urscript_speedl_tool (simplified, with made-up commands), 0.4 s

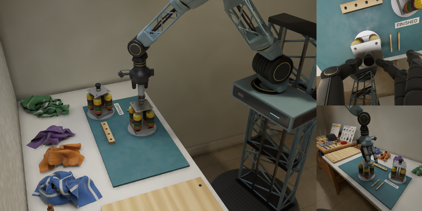R -86 903 1457, 0 100 4, -10 -4 99, 34, tips 0 -30 175, 30 103 173, 0 27 178, -30 103 173. Camera 1104, 0 55 84, 100 0 0

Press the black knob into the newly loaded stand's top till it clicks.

speedl(in_tool([-0.013, 0.012, -0.132, 0.00, 0.00, 0.00]), a=5)
rq_move(145)
set_thumb([0.000, -0.038, 0.000])
set_index([0.000, 0.031, -0.024])
set_middle([0.000, 0.037, 0.000])
set_ring([0.000, 0.031, -0.024])
